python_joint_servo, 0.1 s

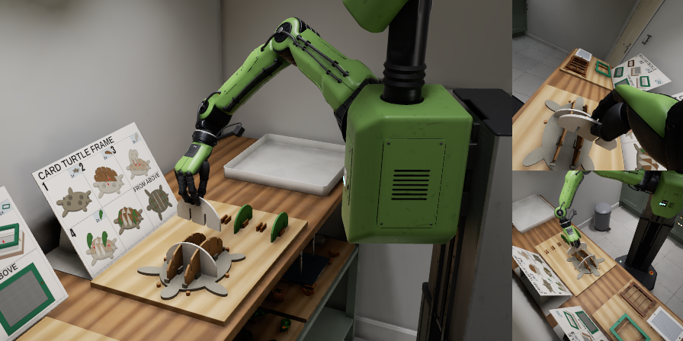R joints -50 115 82 45 77, 437 -432 184, -6 9 -99, 62 78 3, 1, tips 15 39 124, 24 54 125, 6 55 125, -10 42 56. Torso joints 777. Base. Camera 272 973 872, 1 -92 -40, -100 -1 0
arm.servo_j([-0.874, 1.998, 1.434, 0.777, 1.345])
arm.gripper.move(0.001)
arm.move_thumb(0.015, 0.039, 0.124)
arm.move_index(0.024, 0.054, 0.125)
arm.move_middle(0.006, 0.055, 0.125)
arm.move_ring(-0.010, 0.042, 0.056)
torso.move(0.777)
base.move(0.000, 0.000, 0.000)

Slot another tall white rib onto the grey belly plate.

arm.servo_j([-0.873, 2.051, 1.478, 0.822, 1.269])
arm.gripper.move(0.000)
arm.move_thumb(0.016, 0.049, 0.121)
arm.move_index(0.022, 0.049, 0.124)
arm.move_middle(0.005, 0.051, 0.123)
